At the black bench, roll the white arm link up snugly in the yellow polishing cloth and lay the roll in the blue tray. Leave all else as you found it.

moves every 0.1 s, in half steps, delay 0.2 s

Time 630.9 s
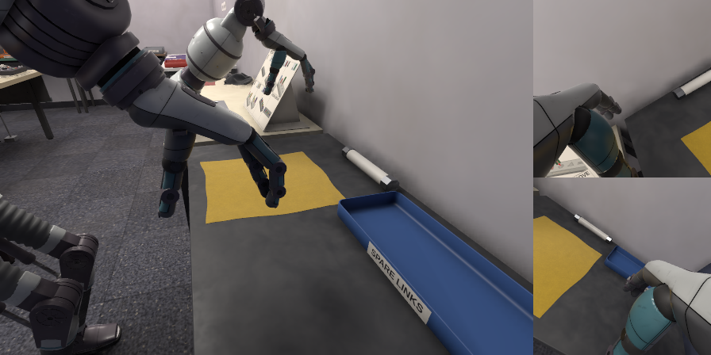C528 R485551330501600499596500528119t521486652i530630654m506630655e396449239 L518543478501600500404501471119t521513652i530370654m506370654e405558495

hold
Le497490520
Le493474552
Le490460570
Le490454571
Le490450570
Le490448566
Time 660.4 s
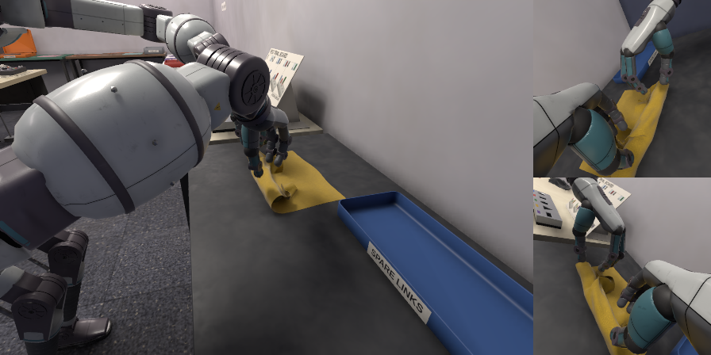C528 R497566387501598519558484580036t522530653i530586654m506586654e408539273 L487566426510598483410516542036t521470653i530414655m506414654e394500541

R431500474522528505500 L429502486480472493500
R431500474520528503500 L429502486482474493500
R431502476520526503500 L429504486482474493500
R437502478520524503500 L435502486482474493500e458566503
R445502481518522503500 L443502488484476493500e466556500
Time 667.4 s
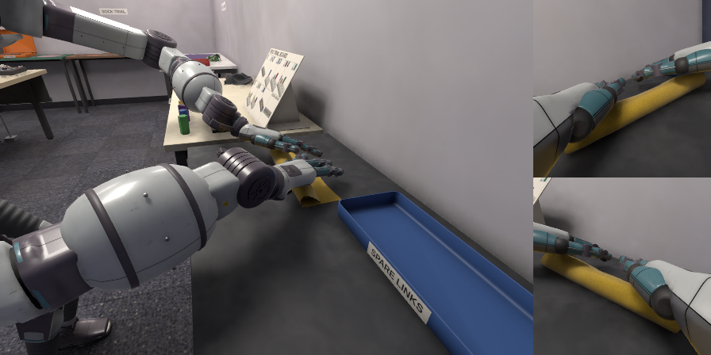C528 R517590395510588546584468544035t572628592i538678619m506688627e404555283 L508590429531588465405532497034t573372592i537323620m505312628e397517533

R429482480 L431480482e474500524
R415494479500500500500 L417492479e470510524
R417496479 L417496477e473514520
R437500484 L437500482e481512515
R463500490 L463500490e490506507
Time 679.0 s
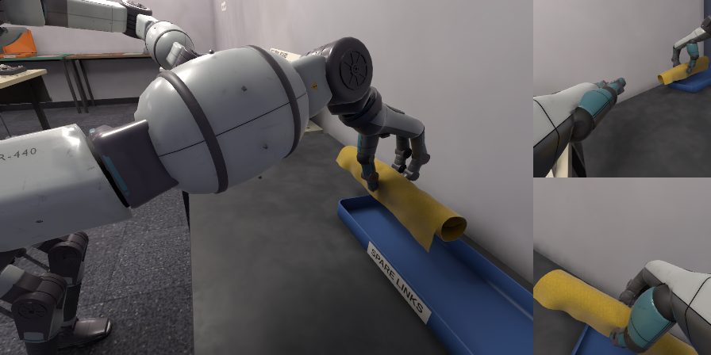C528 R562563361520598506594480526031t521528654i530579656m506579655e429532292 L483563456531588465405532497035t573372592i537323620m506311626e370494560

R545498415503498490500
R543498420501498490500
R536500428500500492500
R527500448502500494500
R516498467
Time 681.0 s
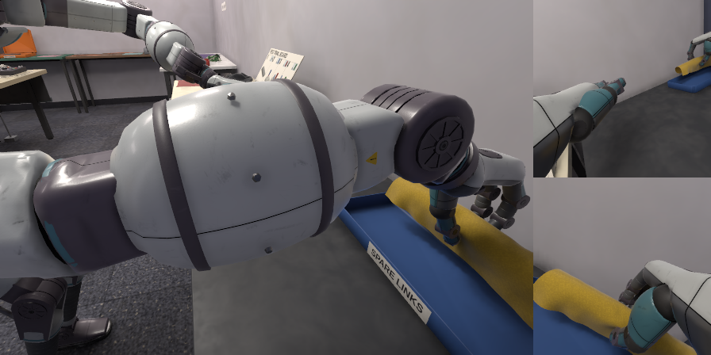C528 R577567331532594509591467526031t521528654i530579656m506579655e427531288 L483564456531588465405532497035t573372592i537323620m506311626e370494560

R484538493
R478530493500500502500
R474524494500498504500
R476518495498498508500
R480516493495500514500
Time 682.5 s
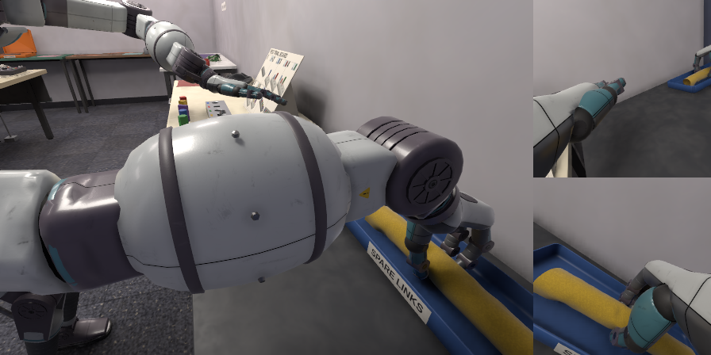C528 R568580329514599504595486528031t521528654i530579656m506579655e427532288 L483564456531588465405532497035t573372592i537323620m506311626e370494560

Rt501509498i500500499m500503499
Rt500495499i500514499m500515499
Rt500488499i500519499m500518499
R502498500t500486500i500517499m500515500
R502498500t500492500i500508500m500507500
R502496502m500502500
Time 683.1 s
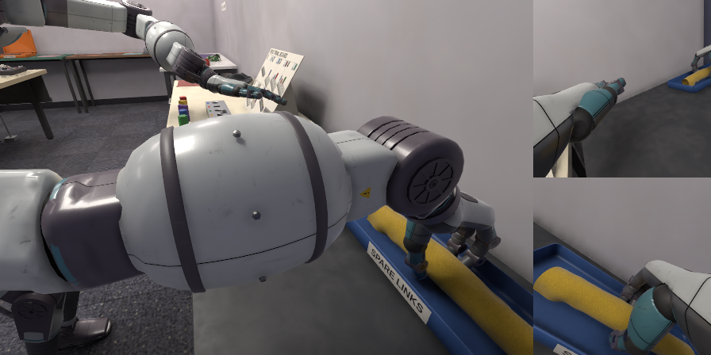C528 R569580329514599504595486528061t521518653i530599654m506599654e427531289 L483563456531588465405532497035t573372592i537323620m506311626e370494560

R502490502500500502500i500499500e504488498
R502476502498500504500
R500462500498500506500
R496448506498500508500
R491436511498500508500
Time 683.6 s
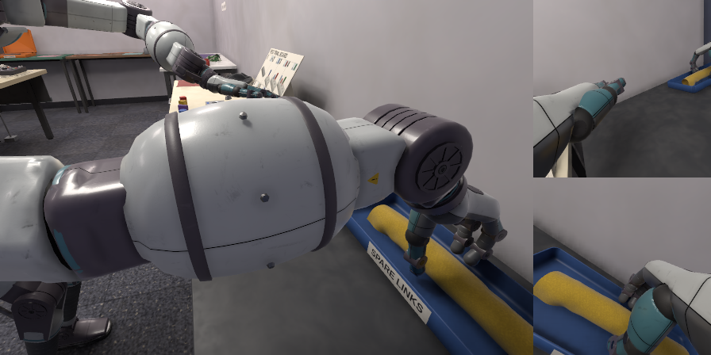C528 R569576329511599503595489528063t521516653i530599654m506599654e429528289 L483564456531588465405532497035t573372592i537323620m506311626e370494560

R480428525497500510500
R468428536497500510500
R461430542498500508500
R461438542498500508500
R470454532
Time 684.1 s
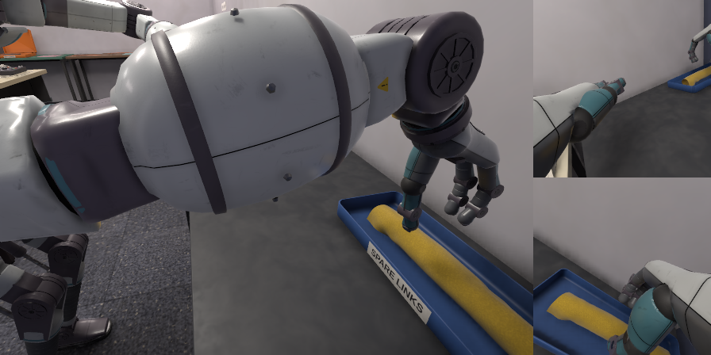C528 R562557336504600501596496528063t521516653i530599654m506599654e431522287 L483564456531588465405532497035t573372592i537323620m506311626e370494560

R481474521500500504500e504486496
R491488509500500504500
hold
hold
hold
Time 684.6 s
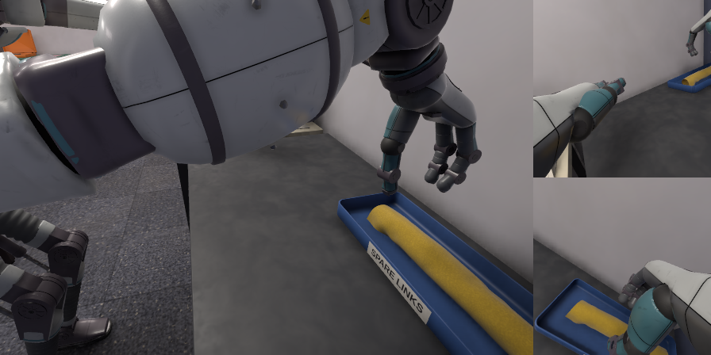C528 R557550341500600500596500528063t521516653i530599654m506599654e431519286 L483564456531588465405532497035t573372592i537323620m506311626e370494560

hold
hold
hold
hold
hold
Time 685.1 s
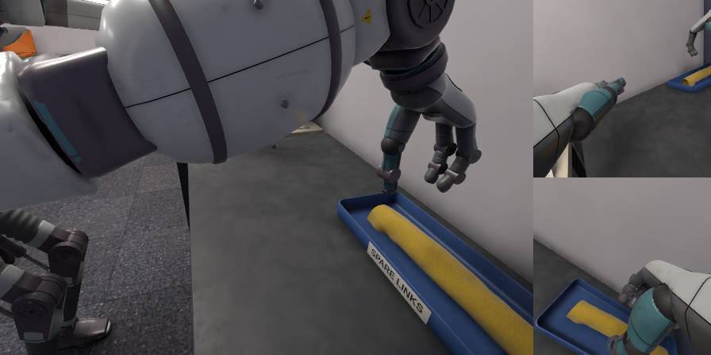C528 R557550341500600500596500528063t521516653i530599654m506599654e431519286 L483564456531588465405532497035t573372592i537323620m506311626e370494560

hold
hold
hold
hold
hold
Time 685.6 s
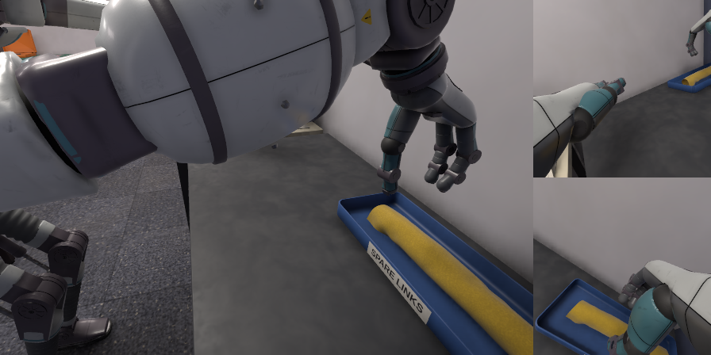C528 R557550341500600500596500528063t521516653i530599654m506599654e431519286 L483564456531588465405532497035t573372592i537323620m506311626e370494560

done
